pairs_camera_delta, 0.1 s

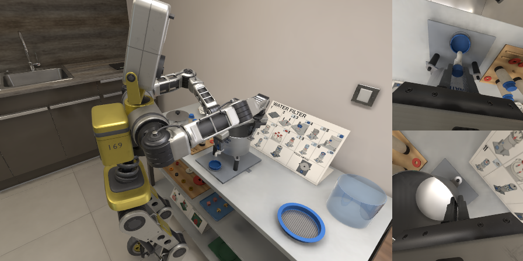R 285 11 1132, -6 69 72, 99 -5 13, 5. L 115 80 1077, 15 76 63, -61 -44 66, 24. Base. Camera 767, 3 -85 -53

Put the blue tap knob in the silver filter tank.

R: position x=+0 y=+3 z=+2 rotation rx=+0.1 ry=-0.1 rz=-0.3 grip=-5 | L: position x=+0 y=+4 z=+2 grip=-10 | base forward=+0 left=+0 turn_left=+0.0
